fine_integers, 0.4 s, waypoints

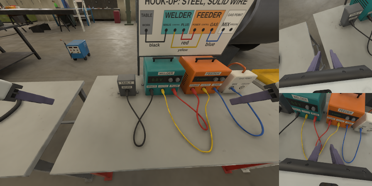R 392 -398 231, 47 7 -88, 15 -99 0, 39. L 396 383 227, 47 -8 -88, -15 -99 1, 39. Base. Head 0 45. Camera 151 0 512, 71 0 -70, 0 -100 0
39175,-39766,23123,-30043,-2241,-7611,3926,39575,38251,22670,29912,-2138,7611,3854,0,0,0,-1,7790

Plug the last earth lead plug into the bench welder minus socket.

39214,-39785,23097,-30055,-2239,-7605,3926,39046,39805,22974,29994,-2245,7645,3854,9,-1,0,17,7784
